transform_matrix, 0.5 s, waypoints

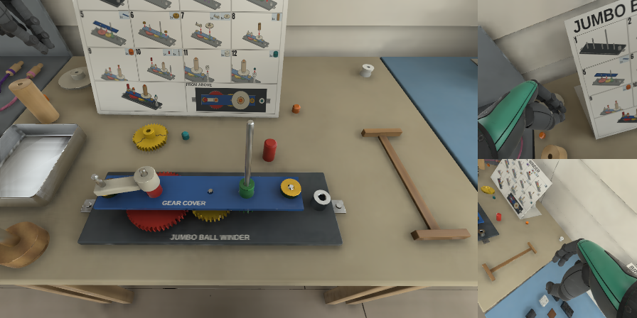R 416 -456 305, -5 9 -100, 90 44 0, 39, tips 15 20 125, 24 74 126, 7 74 125, -10 41 66, -22 39 59. L 671 392 140, 2 -34 -94, -100 -8 1, 0, tips 15 -40 125, 24 -51 126, 7 -51 125, -10 -40 66, -21 -39 60. Base. Head 0 34. Camera 219 0 354, 61 0 -79, 0 -100 0
right matrix: -0.433 0.900 -0.046 0.416 0.896 0.435 0.086 -0.456 0.098 -0.003 -0.995 0.305; gripper: 0.039; thumb: 0.015 0.020 0.125; index: 0.024 0.074 0.126; middle: 0.007 0.074 0.125; ring: -0.010 0.041 0.066; little: -0.022 0.039 0.059
left matrix: 0.080 -0.997 0.022 0.671 -0.937 -0.082 -0.339 0.392 0.340 0.007 -0.940 0.140; gripper: 0.000; thumb: 0.015 -0.040 0.125; index: 0.024 -0.051 0.126; middle: 0.007 -0.051 0.125; ring: -0.010 -0.040 0.066; little: -0.021 -0.039 0.060
base: 0.000 0.000 0.000
head: 0.001 0.601

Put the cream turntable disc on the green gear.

right matrix: -0.432 0.901 -0.045 0.416 0.897 0.435 0.085 -0.456 0.097 -0.004 -0.995 0.305; little: -0.022 0.039 0.058
left matrix: 0.283 -0.954 0.103 0.725 -0.897 -0.301 -0.324 0.420 0.339 0.000 -0.941 0.104; gripper: 0.030; thumb: 0.015 -0.021 0.124; index: 0.025 -0.071 0.126; middle: 0.006 -0.071 0.125; ring: -0.010 -0.040 0.065; little: -0.021 -0.039 0.059
